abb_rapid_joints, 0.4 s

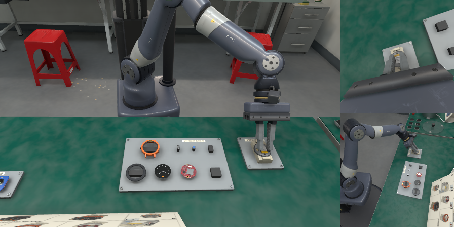R joints -45 33 77 -40 52 -106, 539 317 45, 62 -10 -78, -15 -99 0, 16. Torso joints 284. Camera 861 -35 513, -71 16 -68, 19 98 4
MoveAbsJ [-44.7,32.9,76.8,-39.6,52.1,-106.5], vmax, fine, tool0;
g_MoveTo 16.1;
Set_torso [283.8];

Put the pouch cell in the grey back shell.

MoveAbsJ [-44.8,33.0,77.1,-39.9,51.8,-106.0], vmax, fine, tool0;
g_MoveTo 31.5;
